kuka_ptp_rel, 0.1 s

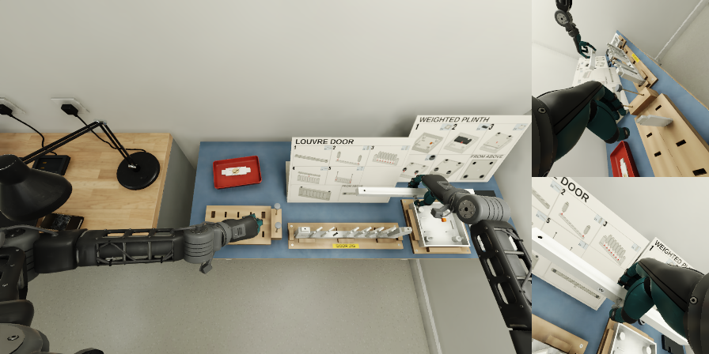R joints 22 50 -31 80 57 -44 -5, 587 -398 1002, 1 0 -100, 96 27 1, 38, tips 15 19 124, 24 73 125, 6 73 125, -10 43 56. L joints 18 56 -74 123 -4 -39 12, 348 118 975, 43 14 -89, -35 94 -2, 24, tips 15 -27 124, 23 -66 125, 6 -66 125, -10 -40 67. Torso joints 593. Base. Head 16 67. Camera 216 16 1733, 38 10 -92, 27 -96 0

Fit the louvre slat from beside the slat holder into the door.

R: GRIP(23.6)
L: PTP_REL {A1 -1.26, A2 -0.29, A3 -0.05, A4 -0.13, A5 -3.76, A6 0.20, A7 -0.11}
